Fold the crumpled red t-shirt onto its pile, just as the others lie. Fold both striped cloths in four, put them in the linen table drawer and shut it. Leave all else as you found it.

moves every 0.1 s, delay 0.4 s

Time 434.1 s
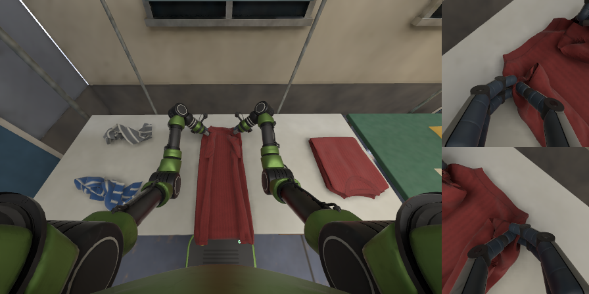C556 R523673400469583546568485572000t500494645i512498645m488507647e554638303 L477673397530583547569515429000t500508646i512494647m488494647e446640300 E500555

R500492492 L500492492504502499500i500519490m500519490
R500495495502499500500 L500495495t500475486m500520490
Li500520490
Lt500474485i500520489m500521489
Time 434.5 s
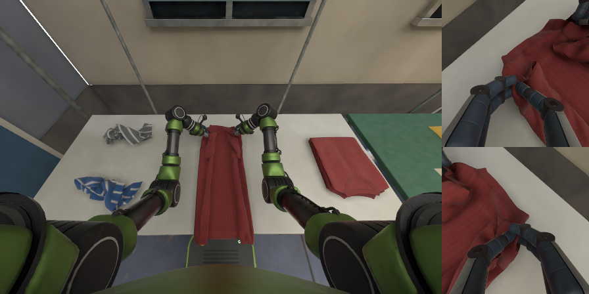C556 R523668395467578553565478573000t500494645i512498645m488507647e554643296 L477668393532578553566522428000t500508646i512494647m488494647e445645293 E500555

R500499499 Li500521489
Lt500473484m500522488
Li500522488
Lt500472483m500523488
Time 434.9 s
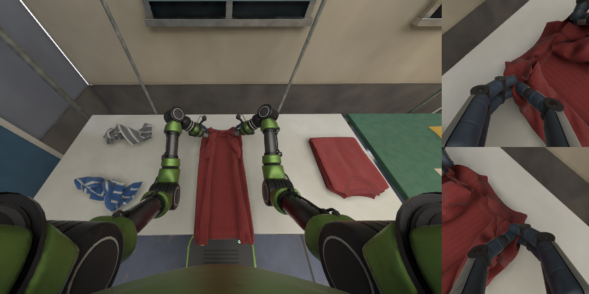C556 R523666394466577554564476573000t500494645i512498645m488507647e554644294 L477666391533577555565523428000t500508646i512494647m488494647e445646291 E500555

Lt500471482i500523487m500523487
hold
Lm500524487
Li500524487
Lt500470481i500524486
Lm500525486
Lt500469480i500525486
hold
R500498497502499500500 L500497497502501501500t500468479i500526485m500526485
R501495495504498500500 L499495495504502501500
R501491490507497499500 L498491491507504502500t500467478m500527484
R502487486510495498500 L497487487510505502500i500527484
R502483482514494498500 L496484483514506503500
R502481479517493497500 L495482479516507503500
R502480478518492497500 L495479478518508503500
R503479477518491497500 L495478477518508503500
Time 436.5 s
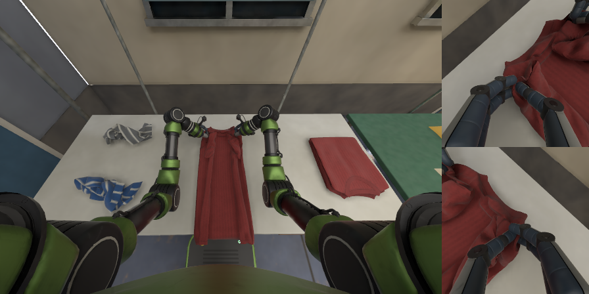C556 R523665393466575556562474574000t500494645i512498645m488507647e554645292 L477665390533575557564526428000t500508646i512494647m488494647e445647289 E500555

R503478477518491497500 L495478478518508504500
R503478477519492496500 L495479478519508504500
R502478478519492496500 L496479478519508505500
R502478478519493495500 L497478478519508505500
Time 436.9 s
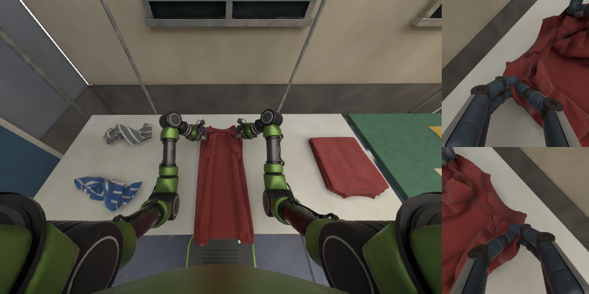C556 R524660388463566565556460572000t500494645i512498645m488507647e554650284 L475660385536566566557540429000t500506645i512496646m488494647e444651282 E500555

R502478478519493495500 L498477478519507506500
R502478478519494494500 L498478478519506506500
R502478478519494494500 L499478478519506507500
R501477479520494494500 L499478478519506507500i500524486
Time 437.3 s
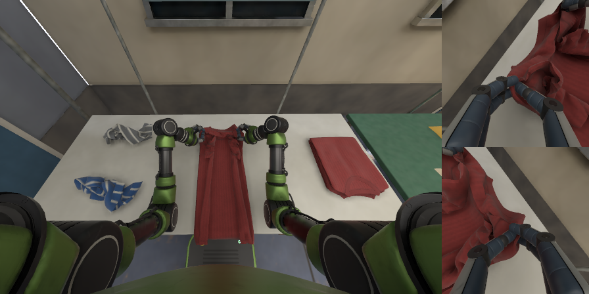C556 R525653381459554574548444567000t500494645i512498645m488507647e555654275 L474653379539554575549556434000t500506645i512496646m488494647e444655273 E500555

R501477479520494494500 L499477479519506507500
R501477479519494494500 L499477479519506506500
R501480480518494494500 L499479481518506506500
R501482482516495494500 L499482483516505505500
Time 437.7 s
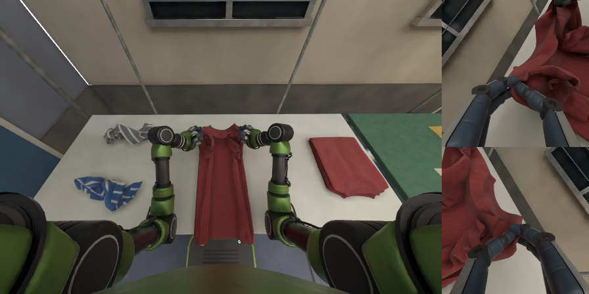C556 R525646375456540581539428557000t500494645i512498645m488507647e555657267 L473646372542540582541572444000t500506645i512497646m488494647e444657264 E500555

R501486486512496496500 L499486486512504504500
R501489490509498497500 L499489490509503503500
hold
R500497497503499499500
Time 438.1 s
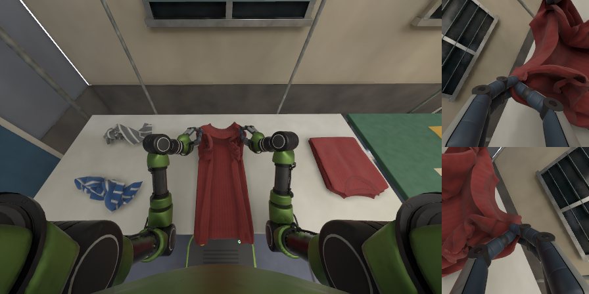C556 R526638369453526584531415543000t500494645i512498645m488507647e555658258 L473638366545526585532585457000t500506645i512497646m488494647e444659256 E500555

hold
R500499499
hold
hold
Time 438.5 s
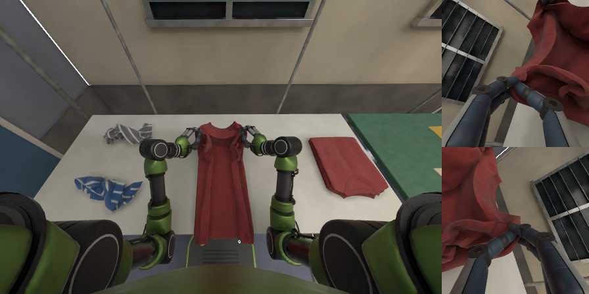C556 R526635365451518585526410534000t500494645i512498645m488507647e555659254 L473634363548518586527590466000t500506645i512497646m488494647e444659251 E500555

hold
hold
hold
hold
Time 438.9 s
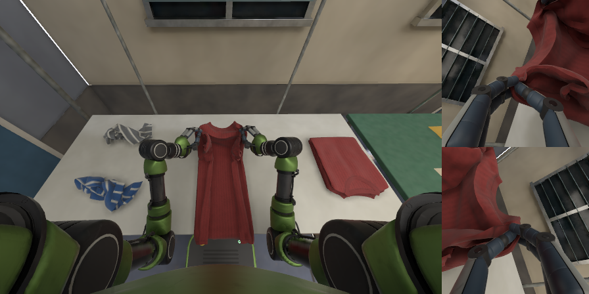C556 R526634365451517585525409533000t500494645i512498645m488507647e555659253 L473634363548517586526591467000t500506645i512497646m488494647e444659251 E500555

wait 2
B497500500
B488500500
B474499500
B461499500
B450499500
B442499500
B438498500
B437498500
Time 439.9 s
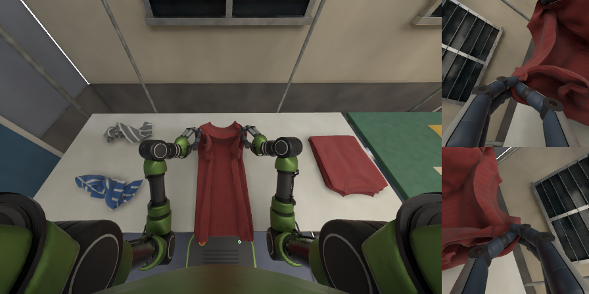C556 R526635364451518585525409534000t500494645i512498645m488507647e555659251 L473635361548518586526590466000t500506645i512497646m488494647e444659248 E500555

B438498500
B443499500
B451499500
L500500500 B461499499
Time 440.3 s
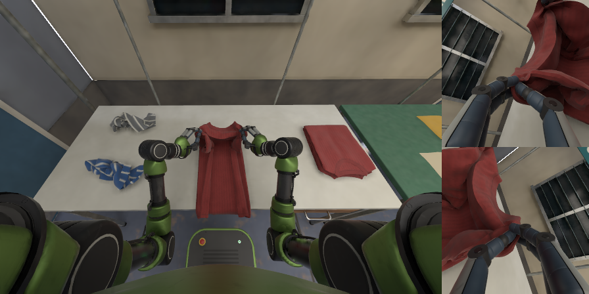C556 R526634365451517585525409533000t500494645i512498645m488507647e555659253 L473634362548517586526591467000t500506645i512497646m488494647e444659251 E500555

B473499500
B487500500
hold
hold
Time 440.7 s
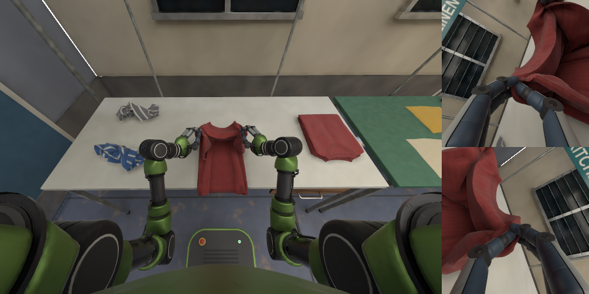C555 R526634366451517585525409533000t500494645i512498645m488507647e555659255 L473634363548517586526591467000t500506645i512497646m488494647e444659252 E500555

hold
hold
hold
hold
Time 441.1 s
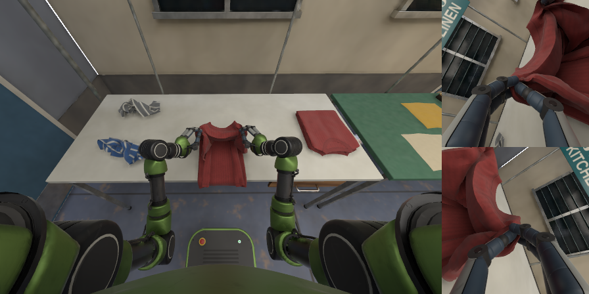C555 R526634366451517585525409533000t500494645i512498645m488507647e555659255 L473634363548517586526591467000t500506645i512497646m488494647e444659252 E500555

R500500500 L500500500
hold
hold
hold
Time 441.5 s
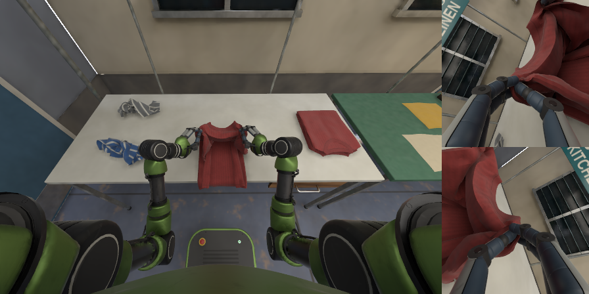C556 R526634365451517585525409533000t500494645i512498645m488507647e555659253 L473634362548517586526591467000t500506645i512497646m488494647e444659251 E500555

hold
hold
hold
hold
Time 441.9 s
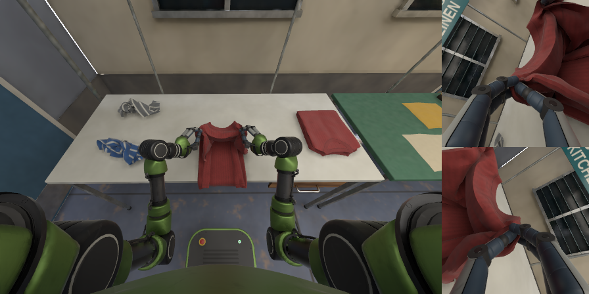C556 R526635365451518585525409533000t500494645i512498645m488507647e555659253 L473634363548518586526591467000t500506645i512497646m488494647e444659251 E500555

hold
R500499501 L500499501 B499500500
R500499502 L500499502 B497500500
R500499504 L500499504 B495500500
R500499506 L500499506 B494500500
R501499508 L500499508 B492500500
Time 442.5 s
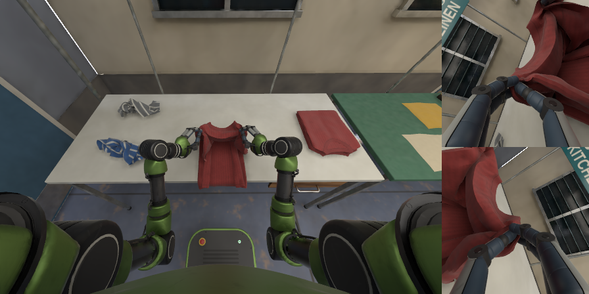C556 R526634365451518585525409533000t500494645i512498645m488507647e555659254 L473634363548518586526591467000t500506645i512497646m488494647e444659251 E500555

R501500511 L501499511 B491500500
R501499512 L501499512 B490500500
R501499513 L501499514 B489500500
R501499515 L500499515 B487500501
